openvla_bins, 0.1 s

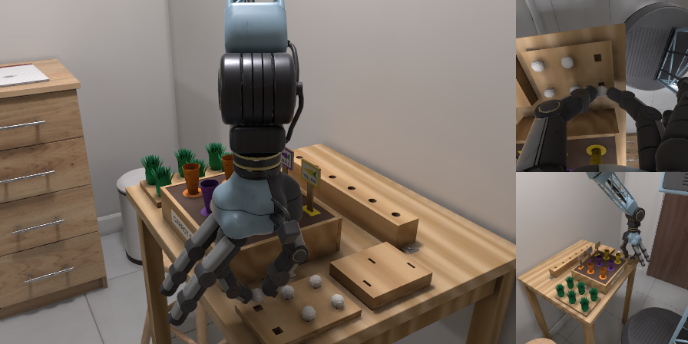R -1 157 667, 0 91 41, -94 14 -31, 14, tips 0 -19 176, 30 118 162, 0 18 178, -30 117 163. Camera 472, 0 -91 -42

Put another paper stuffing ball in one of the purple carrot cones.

126 113 126 128 128 128 0 128 128 128 128 127 129 128 128 128 128 128 128
